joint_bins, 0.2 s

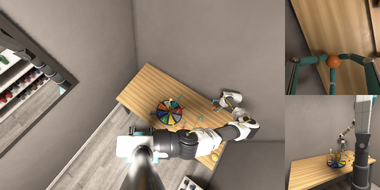R joints 46 77 -84 66 96 -52 -110, 363 -740 826, 0 0 -100, -12 99 0, 34, tips 0 -22 198, 20 13 199, -21 12 199. Torso joints 528. Base. Camera 30 -15 2027, 36 1 -93, 1 -100 -1

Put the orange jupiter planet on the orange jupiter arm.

132 145 130 176 106 122 167 28 128 128 128 128 128 128 128 128 128 128 128 128 128
